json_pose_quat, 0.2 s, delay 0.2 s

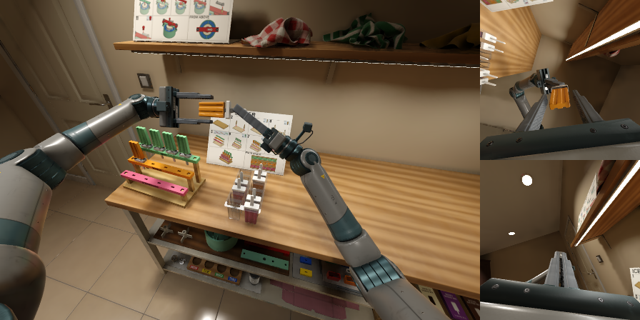R 665 163 1273, 22 86 47, 88 3 -47, 5. L 661 261 1266, 1 -100 6, 46 6 89, 64. Base. Head 14 37. Camera 141 24 1491, 77 20 -60, 25 -97 0
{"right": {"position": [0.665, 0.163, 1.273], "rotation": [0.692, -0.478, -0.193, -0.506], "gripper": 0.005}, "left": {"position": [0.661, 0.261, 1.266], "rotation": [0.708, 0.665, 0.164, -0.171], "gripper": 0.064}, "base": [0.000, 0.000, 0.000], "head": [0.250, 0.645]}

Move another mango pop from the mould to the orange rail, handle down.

{"right": {"position": [0.665, 0.164, 1.273], "gripper": 0.000}, "left": {"position": [0.662, 0.228, 1.268], "rotation": [0.708, 0.665, 0.165, -0.170]}, "head": [0.250, 0.647]}
